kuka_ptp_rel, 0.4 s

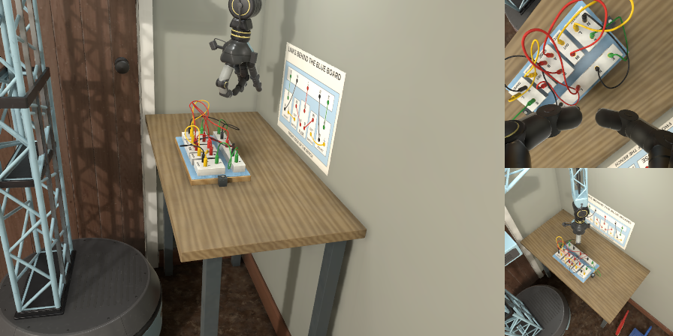R joints 6 59 -1 120 25 7 -76, 538 -42 215, -8 4 -100, 70 71 -2, 15, tips 0 -20 158, 30 121 160, 0 18 160, -30 122 160. Torso joints 906. Camera 265 -1342 616, 24 86 -44, 97 -23 8

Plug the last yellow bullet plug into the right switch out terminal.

PTP_REL {A1 -0.44, A2 7.27, A3 4.21, A4 -5.40, A5 -1.24, A6 3.84, A7 0.65}
SET_torso({t1 1.3})
